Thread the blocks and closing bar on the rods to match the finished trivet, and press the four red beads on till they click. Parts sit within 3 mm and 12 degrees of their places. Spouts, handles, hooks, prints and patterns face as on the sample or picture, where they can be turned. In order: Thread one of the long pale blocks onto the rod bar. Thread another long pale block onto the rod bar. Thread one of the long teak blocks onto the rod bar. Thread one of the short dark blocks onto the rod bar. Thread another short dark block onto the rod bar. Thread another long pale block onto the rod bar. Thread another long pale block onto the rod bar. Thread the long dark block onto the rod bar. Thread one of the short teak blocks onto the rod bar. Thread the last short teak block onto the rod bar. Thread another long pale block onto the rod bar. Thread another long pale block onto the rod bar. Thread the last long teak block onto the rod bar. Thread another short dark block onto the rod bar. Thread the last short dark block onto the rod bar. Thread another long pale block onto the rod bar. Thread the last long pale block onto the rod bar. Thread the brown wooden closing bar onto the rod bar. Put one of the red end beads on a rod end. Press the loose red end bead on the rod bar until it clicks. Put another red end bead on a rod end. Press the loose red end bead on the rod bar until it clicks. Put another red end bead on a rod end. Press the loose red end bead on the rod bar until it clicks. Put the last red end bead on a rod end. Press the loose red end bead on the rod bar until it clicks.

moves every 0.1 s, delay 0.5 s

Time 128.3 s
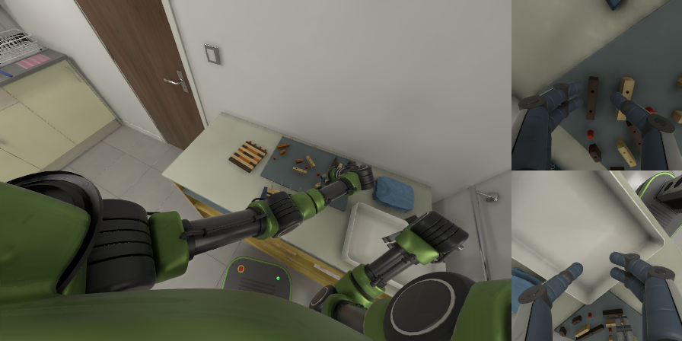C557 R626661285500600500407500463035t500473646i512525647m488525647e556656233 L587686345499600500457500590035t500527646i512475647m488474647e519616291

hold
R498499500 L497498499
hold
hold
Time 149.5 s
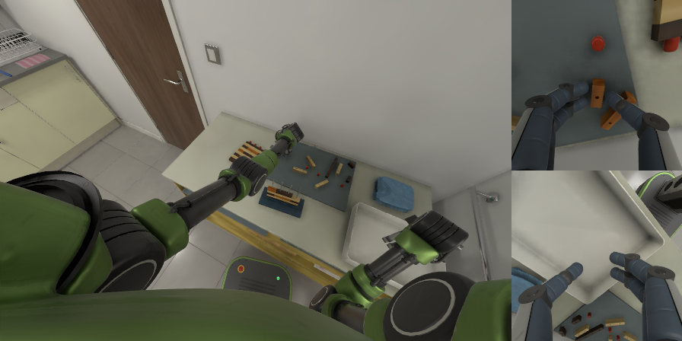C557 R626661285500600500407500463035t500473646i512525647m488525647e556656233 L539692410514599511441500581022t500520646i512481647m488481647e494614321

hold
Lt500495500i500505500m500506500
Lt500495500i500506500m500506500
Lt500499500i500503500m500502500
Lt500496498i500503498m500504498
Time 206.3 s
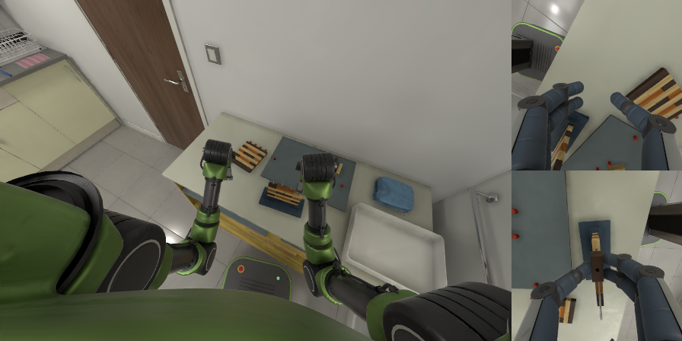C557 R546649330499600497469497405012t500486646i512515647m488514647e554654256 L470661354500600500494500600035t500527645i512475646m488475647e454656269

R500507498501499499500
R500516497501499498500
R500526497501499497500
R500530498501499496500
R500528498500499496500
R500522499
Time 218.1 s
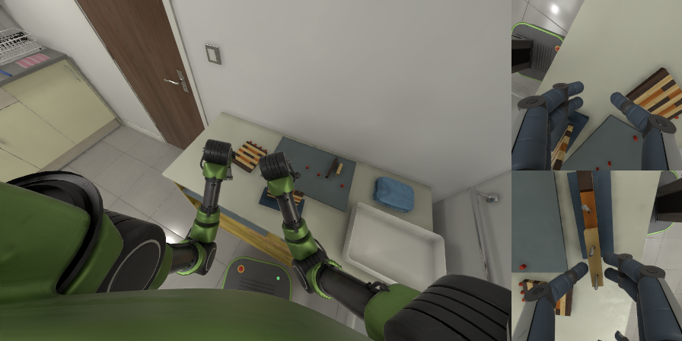C557 R521657339500600500464500407021t500480646i512518647m488518647e546652259 L470661354500600500494500600035t500527645i512475646m488475647e454656269

R504479500499514526500
R508482500499521535500
R513486499500528538500
R517488498500532536500
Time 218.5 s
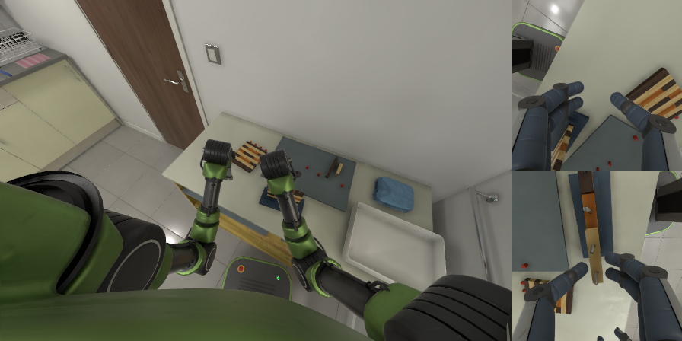C557 R521653339499600500464500407022t500480646i512519647m488519647e545651262 L470661354500600500494500600035t500527645i512475646m488475647e454656269

R521492499499534531500
R525495503498536527500
R529501509497538523500
R532506515496540520500
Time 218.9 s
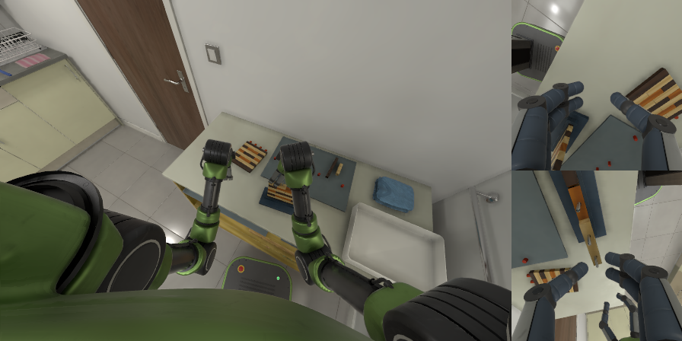C557 R523646339462593504447481417022t500480646i512519647m488519647e551652263 L470661354500600500494500600035t500527645i512475646m488475647e454656269

R535512522494542518500
R538516528493543518500
R539520532492544518500
R540522533492546518500
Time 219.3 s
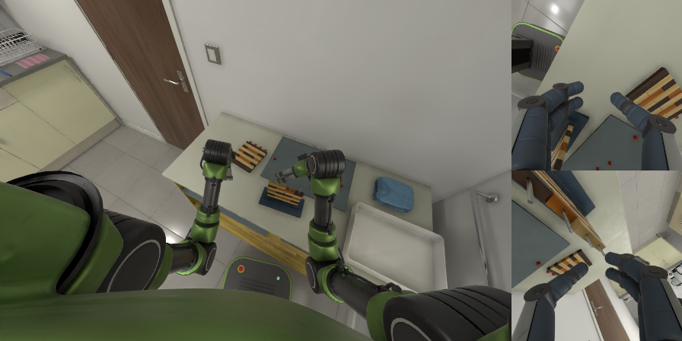C557 R530644341438575524427457447022t500480646i512519647m488519647e557654255 L470661354500600500494500600035t500527645i512475646m488475647e454656269

R539524532492547518500
R537525530493549518500
R535524527494550518500
R533523523494552518500
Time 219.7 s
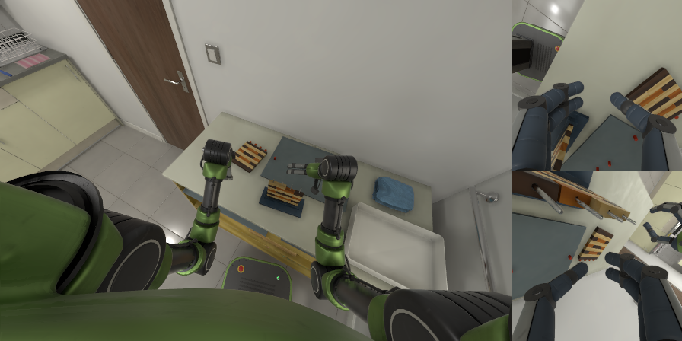C557 R543649351442564551423437492022t500480646i512519647m488519647e559655253 L470661354500600500494500600035t500527645i512475646m488475647e454656269

R532522518495553518500
R531522515495554518500
R530520512495554518500
R530519510495553518500
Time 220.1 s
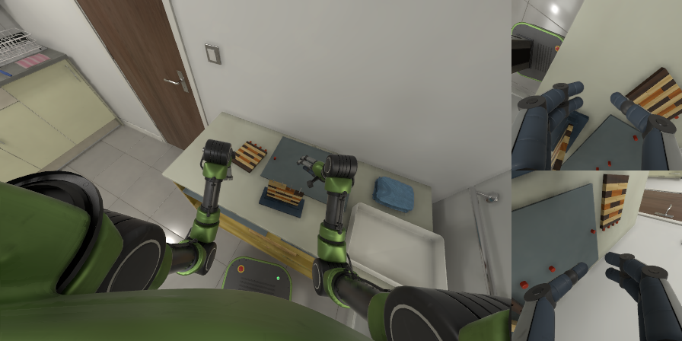C557 R557658363465559573449423538022t500480646i512519647m488519647e560654254 L470661354500600500494500600035t500527645i512475646m488475647e453656269

R530517509495552519500
R531516508494551520500
R533513508493550521500
R535512507492548522500
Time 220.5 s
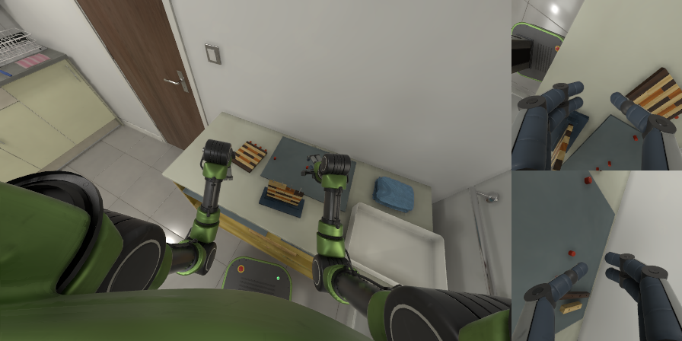C557 R569666370503561579501421561022t500480646i512519647m488519647e560653258 L470661354500600500494500600035t500527645i512475646m488475647e453656269

R536511507493546524500
R538511507495544525500
R539512506497542527500
R541513506500541527500
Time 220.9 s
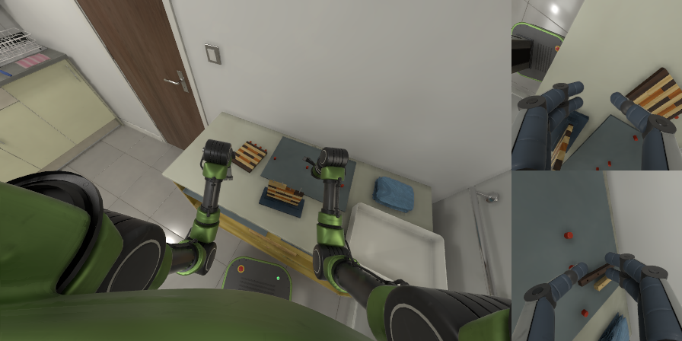C557 R581672373533571562555432548022t500480646i512519647m488519647e562651267 L470661354500600500494500600035t500527645i512475646m488475647e454656269

R541515506502540527500
R541516506505539526500
R536514505507535523500
R529512503508528518500
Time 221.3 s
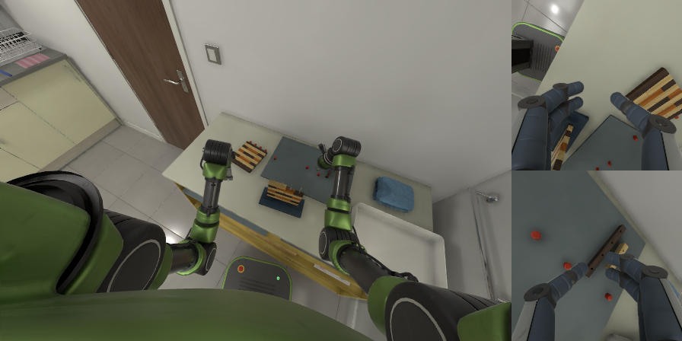C557 R594677376536586535590457511022t500480646i512519647m488519647e569645277 L470661354500600500494500600035t500527645i512475646m488475647e453656268

R519507502507518511500
R509504500504509505500
hold
hold
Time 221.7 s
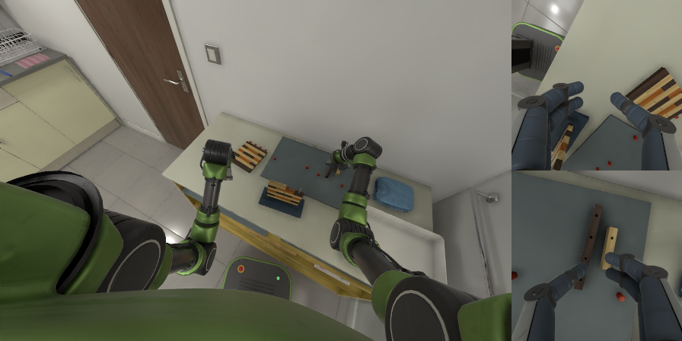C557 R608683378521595525593489465022t500480646i512519647m488519647e578642280 L470661354500600500494500600035t500527645i512475646m488475647e453656268

hold
hold
hold
hold
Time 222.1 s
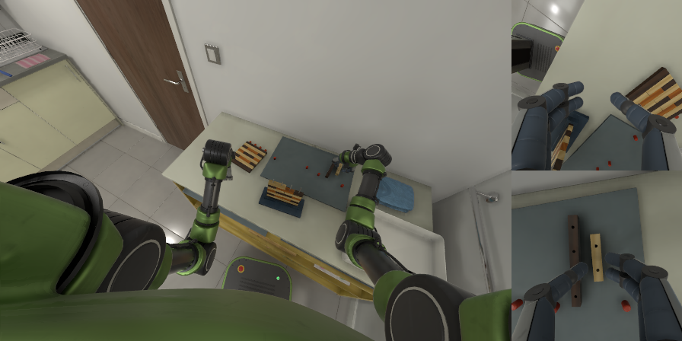C557 R613685379515595527587500450022t500480646i512519647m488519647e581642278 L470661354500600500494500600035t500527645i512475646m488475647e453656268

R499498499
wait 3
R499506499
R500513499
R500517498
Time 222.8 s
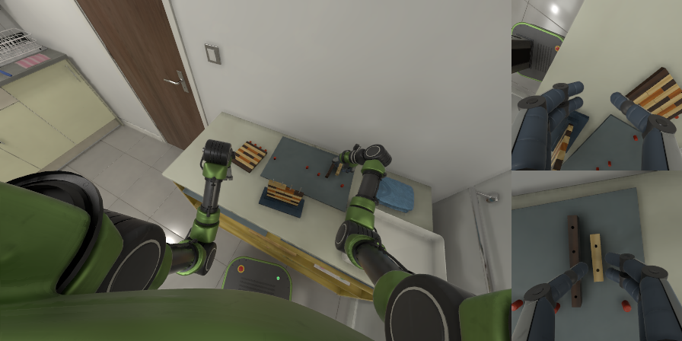C557 R613685379515595527587500450022t500480646i512519647m488519647e581643278 L470661354500600500494500600035t500527645i512475646m488475647e453656268

R500515498
R500510499
R499506499
hold
hold
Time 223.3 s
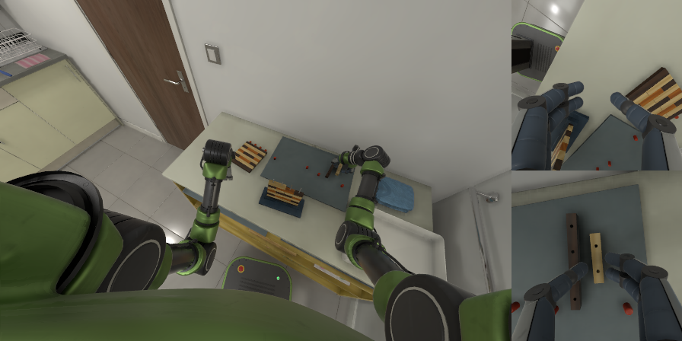C557 R613688379515595527587500450022t500480646i512519647m488519647e580643278 L470661354500600500494500600035t500527645i512475646m488475647e453656268

hold
Rt500504500i500494500m500495500
Rt500505500
Rt500505500i500494499m500495500
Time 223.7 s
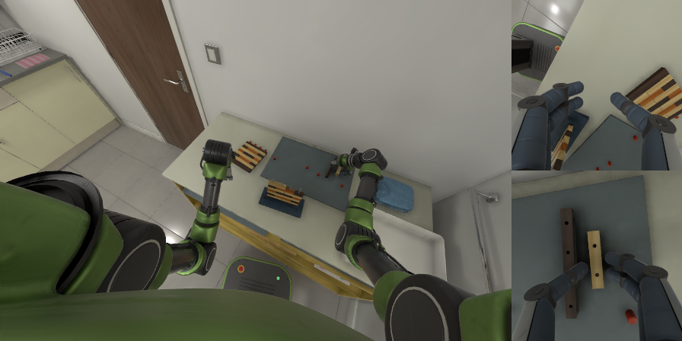C557 R613692379515595527587500450022t500480646i512519647m488519647e580643278 L470661354500600500494500600035t500527645i512475646m488475647e453656268

Rt500505500i500493499m500494500
Rt500500499i500498500m500497500
Rt500503499i500497499m500497499
R500498499t500505498i500496498m500497498
R500493499t500506498m500497498
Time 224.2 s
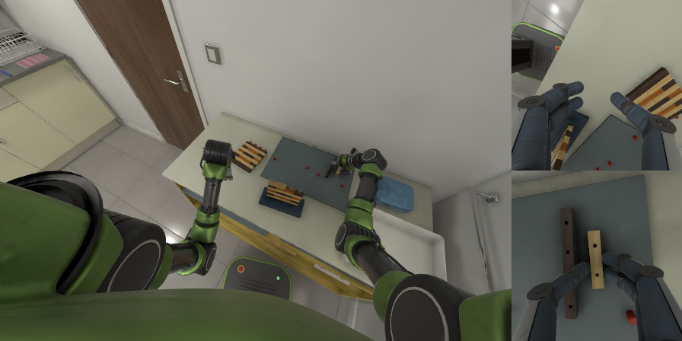C557 R613692379515595527587500450014t500484646i512514647m488515647e580643278 L470661354500600500494500600035t500527645i512475646m488475647e453656268

R500487499
R500483499
R500483498m500496499
R500487499
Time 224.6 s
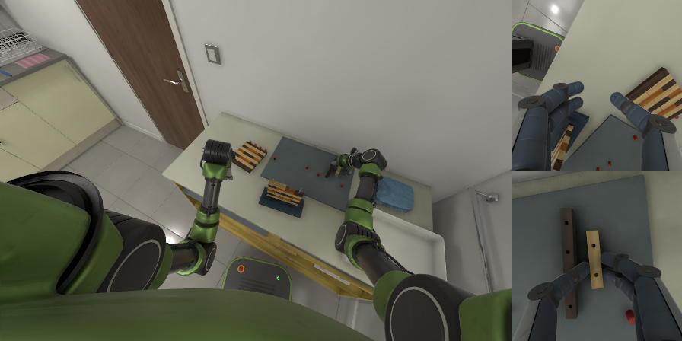C557 R613692379515595527587500450012t500484646i512513647m488513647e580643278 L470661354500600500494500600035t500527645i512475646m488475647e453656268

hold
R499497499
hold
hold
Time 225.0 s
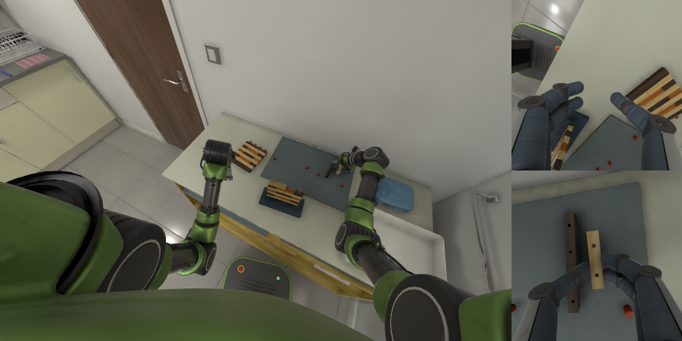C557 R613687379515595527587500450012t500485645i512513647m488513647e580643278 L470661354500600500494500600035t500527645i512475646m488475647e453656268

hold
R499494499e501493502 L499494499e500495500
R500486499e501485502 L500486499e500487500
R500478499e501477502 L500478499e500479500
R500476499e501475502 L500477499e500477500
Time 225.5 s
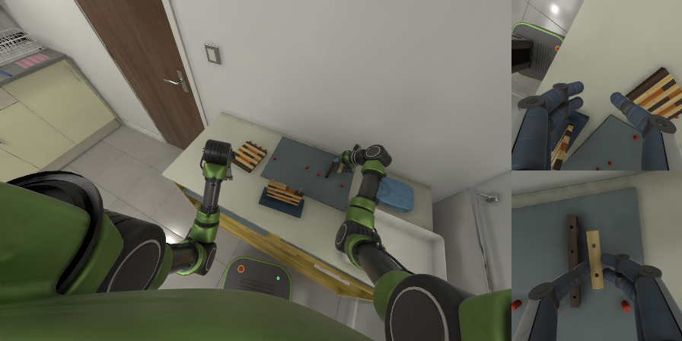C557 R613686379515595527587500450012t500485645i512513647m488513647e581643278 L470661354500600500494500600035t500527645i512475646m488475647e453656268

R499481499e501480502 L499481499e500481500
R499489499
L499496499
hold
hold
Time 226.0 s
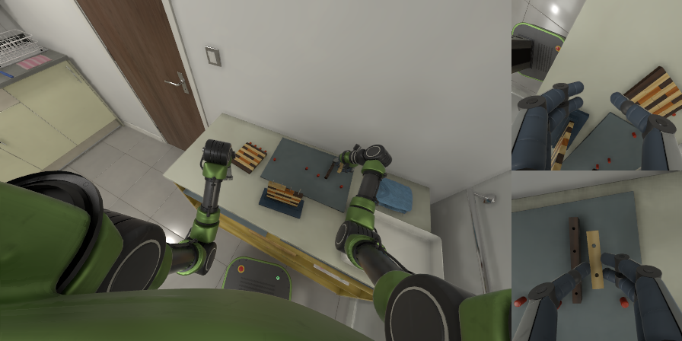C557 R613685379515595527587500450012t500485645i512513647m488513647e581642278 L470661354500600500494500600035t500527645i512475646m488475647e453654268

hold
R499499499499499500500
R496499500498493498500
R492500501496485495500
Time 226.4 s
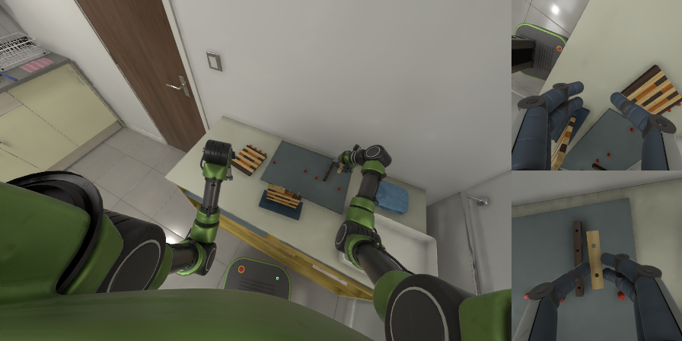C557 R613686379515595527587500450012t500485645i512513647m488513647e581643278 L470661354500600500494500600035t500527645i512475646m488475647e453656269

R487501502493474490500
R482503503492464486500
R479503504492458483500
R478503503494455482500
